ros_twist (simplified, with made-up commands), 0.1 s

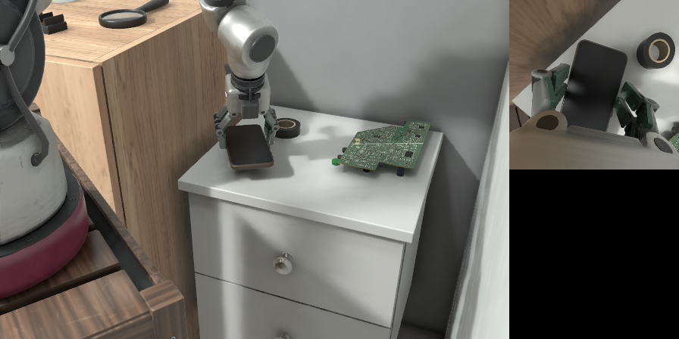R 782 307 53, 14 31 -94, 91 -41 0, 86. Camera 247 -569 562, 46 73 -50, 84 -54 -1

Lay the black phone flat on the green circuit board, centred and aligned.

twist: {linear: {x: 0.198, y: -0.092, z: 0.085}, angular: {x: 0.00, y: -0.03, z: -0.35}}
gripper: {position: 0.076}
